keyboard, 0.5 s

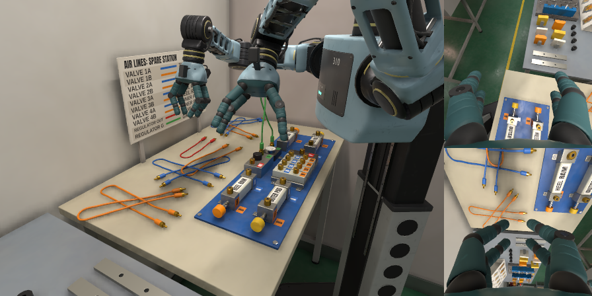R -101 215 751, -15 97 -18, 88 6 -46, 27, tips 18 -21 131, 19 22 131, -19 21 131, -19 -21 131. L 53 181 509, -22 77 -60, -94 0 35, 112, tips 19 66 131, 19 -66 131, -19 -66 131, -19 66 131. Base. Camera 495, -1 40 92, 100 2 0

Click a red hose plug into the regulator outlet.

R> d54 r12 w37 i3 q39 j2
